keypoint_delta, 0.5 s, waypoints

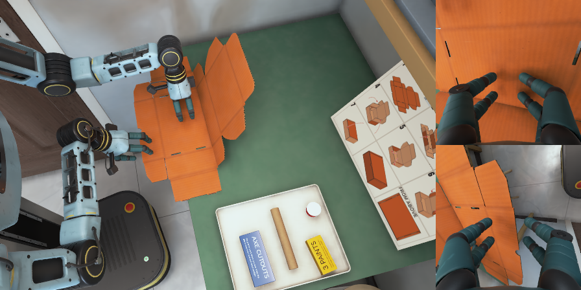R -271 873 405, 47 86 20, -87 49 -6, 50, tips 18 -33 131, 19 33 131, -19 34 131, -19 -33 132. L -141 878 540, 6 97 -25, -23 26 94, 34, tips 19 24 130, 19 -26 131, -19 -26 131, -19 24 130. Base. Camera 901, -4 90 43, 100 4 0

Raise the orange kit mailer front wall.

R501502500496502500503498500t500499500i500500500m500500500r500500500 L500506500498501504502496491t500508502i500499501m500500500r500507502 B500500500
